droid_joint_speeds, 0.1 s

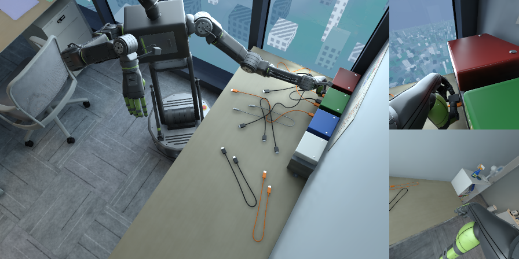R joints 123 19 -77 79 -96 101 -121, 500 -51 525, 0 0 -100, 100 0 0, 96, tips 15 -12 123, 21 106 124, 4 106 125, -13 107 122, -28 104 102. L joints 26 43 39 48 -29 -76 107, 289 823 59, 24 39 -89, 85 -52 1, 7, tips 13 -32 106, 18 -62 109, 7 -45 63, -10 -43 56, -22 -42 51. Torso joints 474. Base. Camera 1150 161 1526, -45 -3 -89, 10 99 -8

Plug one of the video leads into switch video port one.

[0.00, -0.01, 0.00, -0.01, 0.00, 0.00, 0.00, 0.00, 0.000, 0.000, 0.000, 0.000, 0.000, 0.000, 0.000, 0.000, 0.000, 0.000, 0.000, 0.000, 0.000, 0.000, 0.000, 0.09, 0.03, -0.05, -0.14, -0.03, 0.06, 0.04, 1.00, 0.000, 0.000, 0.000, 0.000, 0.000, 0.000, 0.000, 0.000, 0.000, 0.000, 0.000, 0.000, 0.000, 0.000, 0.000, 0.000, 0.000, 0.000, 0.00]
